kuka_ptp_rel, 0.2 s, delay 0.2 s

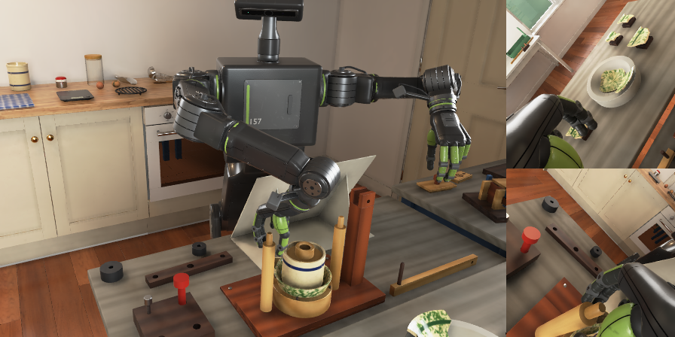R joints 92 5 -108 59 -65 110 23, 466 -74 961, 0 0 -100, -86 -51 0, 33, tips 15 23 124, 24 71 125, 7 71 125, -10 39 64, -21 39 58. L joints 92 87 -77 127 79 -71 34, 410 337 1098, 0 0 -100, -99 14 0, 54, tips 15 -12 124, 24 -81 126, 6 -82 125, -10 -40 66, -22 -39 60. Torso joints 463. Base. Camera 1284 -286 1483, -91 18 -37, 19 98 3

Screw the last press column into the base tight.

R: PTP_REL {A1 2.74, A2 0.90, A3 -1.44, A4 10.85, A5 -9.75, A6 -3.36, A7 -13.46}
R: GRIP(33.2)
R: SET_ring({ring_x 0.0, ring_y 1.0, ring_z 0.8})
L: PTP_REL {A1 0.00, A2 -0.08, A3 -0.01, A4 -0.06, A5 -0.02, A6 -0.02, A7 0.01}
L: GRIP(54.4)
